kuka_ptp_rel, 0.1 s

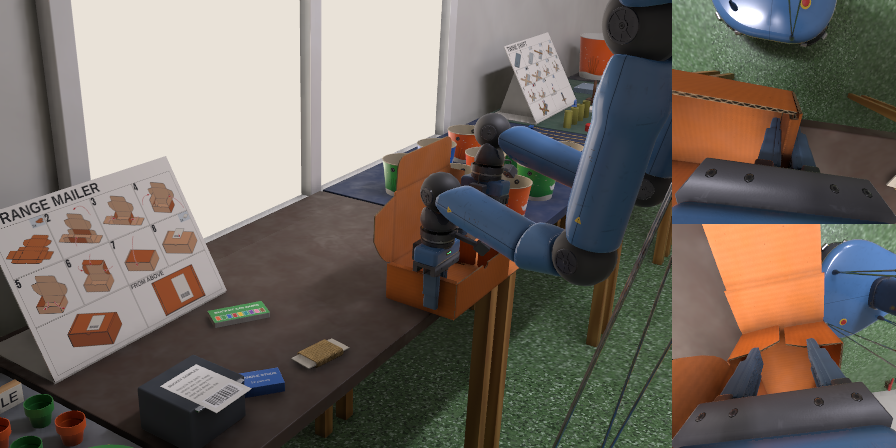R joints -8 4 104 8 -107 -79, 448 -131 844, 0 14 -99, -100 1 0, 62. L joints -18 1 97 0 -98 16, 427 104 788, 1 0 -100, 3 100 0, 13. Torso joints 697. Base. Camera -216 1376 1513, 53 -76 -37, -82 -57 1

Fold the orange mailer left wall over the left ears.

R: GRIP(62.0)
L: PTP_REL {A1 -0.07, A2 -0.07, A3 -0.66, A4 0.00, A5 0.73, A6 0.07}
L: GRIP(7.9)
